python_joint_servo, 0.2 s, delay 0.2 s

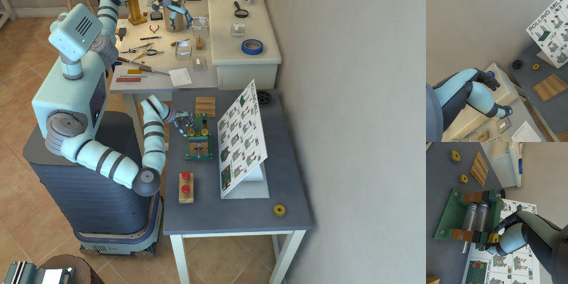R joints 74 40 -59 129 69 -111 63, 457 -27 165, 43 -30 -85, 57 82 0, 20, tips 17 18 105, 12 66 105, 5 36 61. L joints 114 118 -70 123 128 -100 74, 395 393 383, 0 0 -100, -98 -18 0, 48, tips 13 -9 104, 17 -69 106, 4 -70 105. Torso joints 205. Base. Camera 586 -909 1113, -3 66 -75, 100 4 0
right.servo_j([1.290, 0.692, -1.036, 2.245, 1.212, -1.934, 1.101])
right.gripper.move(0.020)
right.move_thumb(0.017, 0.018, 0.105)
right.move_index(0.012, 0.066, 0.105)
right.move_middle(0.005, 0.036, 0.061)
left.servo_j([1.982, 2.055, -1.229, 2.150, 2.230, -1.748, 1.293])
left.gripper.move(0.048)
left.move_thumb(0.013, -0.009, 0.104)
left.move_index(0.017, -0.069, 0.106)
left.move_middle(0.004, -0.070, 0.105)
torso.move(0.205)
base.move(0.000, 0.000, 0.000)

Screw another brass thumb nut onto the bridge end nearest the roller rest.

right.servo_j([1.291, 0.690, -1.037, 2.243, 1.213, -1.933, 1.098])
right.gripper.move(0.024)
right.move_thumb(0.012, 0.014, 0.105)
right.move_index(0.012, 0.064, 0.105)
right.move_middle(0.005, 0.037, 0.062)
left.servo_j([1.982, 2.059, -1.231, 2.149, 2.229, -1.745, 1.286])
